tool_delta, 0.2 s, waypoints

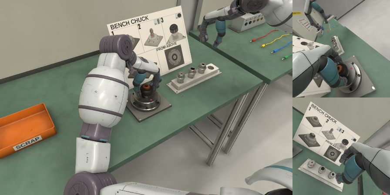R 294 458 844, 0 100 0, -56 0 83, 45, tips 21 25 153, 30 91 155, 6 91 154. L 21 587 659, 0 100 0, -81 0 -58, 50, tips 20 -21 153, 30 -91 154, 6 -91 154. Camera 669, 2 69 72, 100 -3 0

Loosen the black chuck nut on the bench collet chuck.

R500500500500500500501t500500500i500500500m500500500 L500501499500499468484t504470494i499520496m500511497
